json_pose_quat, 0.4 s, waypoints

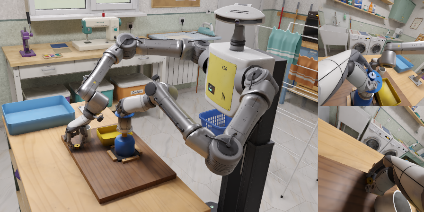R 761 -141 41, 0 1 -100, 99 -11 0, 20, tips 15 31 134, 26 67 135, 7 68 135, -11 46 60. L 568 -25 251, 2 -76 -65, -100 -2 0, 20, tips 14 -24 134, 16 -74 136, 7 -47 80, -11 -43 72. Base. Camera 919 1141 818, -36 -84 -41, -92 38 4
{"right": {"position": [0.761, -0.141, 0.041], "rotation": [0.003, -0.746, -0.666, -0.003], "gripper": 0.020, "thumb": [0.015, 0.031, 0.134], "index": [0.026, 0.067, 0.135], "middle": [0.007, 0.068, 0.135], "ring": [-0.011, 0.046, 0.060]}, "left": {"position": [0.568, -0.025, 0.251], "rotation": [0.291, 0.651, -0.635, 0.297], "gripper": 0.020, "thumb": [0.014, -0.024, 0.134], "index": [0.016, -0.074, 0.136], "middle": [0.007, -0.047, 0.080], "ring": [-0.011, -0.043, 0.072]}, "base": [0.000, 0.000, 0.000]}

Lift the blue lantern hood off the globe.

{"right": {"position": [0.761, -0.140, 0.041], "rotation": [0.002, -0.746, -0.666, 0.000], "gripper": 0.028, "thumb": [0.015, 0.026, 0.134], "index": [0.026, 0.074, 0.135], "middle": [0.007, 0.074, 0.135], "ring": [-0.011, 0.045, 0.061]}, "left": {"rotation": [0.294, 0.651, -0.634, 0.297], "gripper": 0.000, "thumb": [0.016, -0.035, 0.134], "index": [0.017, -0.065, 0.135]}}
